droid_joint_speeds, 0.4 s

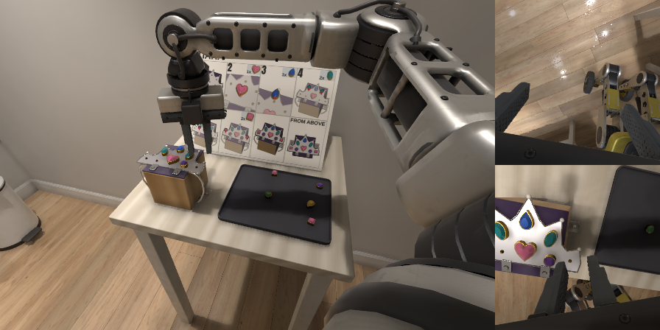R joints 106 46 -100 93 -79 91 -102, 476 -224 914, 0 0 -100, -51 -86 0, 25. L joints 20 116 15 115 -50 109 -149, 259 362 1089, 0 0 -100, 0 -100 0, 110. Torso joints 304. Base. Head -39 39. Camera 107 -53 1188, 60 -49 -63, -63 -78 0

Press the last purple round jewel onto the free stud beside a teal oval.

[0.12, 0.81, -0.15, 0.54, -0.12, 0.03, 0.74, 0.78, 0.00, -0.01, -0.01, 0.00, -0.01, 0.00, 0.00, 0.00, 0.002, 0.000, 0.000, 0.000, 0.00, 0.00]
